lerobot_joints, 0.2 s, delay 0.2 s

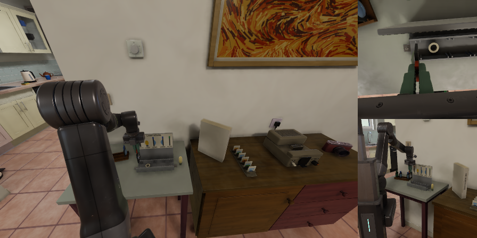R joints 23 32 84 0 65 14, 481 -254 160, 0 0 -100, -61 -79 0, 5. Torso joints 445. Base. Camera -102 -63 679, 64 -60 -47, -68 -73 0
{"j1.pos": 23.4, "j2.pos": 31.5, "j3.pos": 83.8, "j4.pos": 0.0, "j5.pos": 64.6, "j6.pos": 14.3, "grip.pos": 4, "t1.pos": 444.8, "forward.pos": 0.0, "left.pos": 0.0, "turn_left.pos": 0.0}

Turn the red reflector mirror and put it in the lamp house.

{"j1.pos": 23.7, "j2.pos": 33.2, "j3.pos": 85.7, "j4.pos": -0.1, "j5.pos": 61.0, "j6.pos": 14.9, "grip.pos": 0, "t1.pos": 444.9, "forward.pos": 0.0, "left.pos": 0.0, "turn_left.pos": 0.0}
